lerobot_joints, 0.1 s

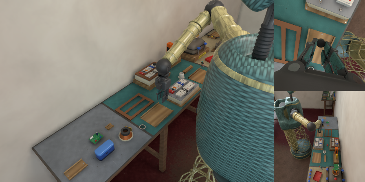R joints 114 67 39 138 -106 -65 -3, 462 -298 108, 0 0 -100, -96 28 0, 23. Torso joints 718. Camera 124 647 933, 38 -70 -61, -89 -44 -6
{"j1.pos": 114.4, "j2.pos": 67.1, "j3.pos": 39.4, "j4.pos": 138.5, "j5.pos": -105.7, "j6.pos": -64.7, "j7.pos": -3.1, "grip.pos": 21, "t1.pos": 718.2}

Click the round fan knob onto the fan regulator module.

{"j1.pos": 118.3, "j2.pos": 76.2, "j3.pos": 36.7, "j4.pos": 138.0, "j5.pos": -105.9, "j6.pos": -68.6, "j7.pos": -12.0, "grip.pos": 12, "t1.pos": 716.3}
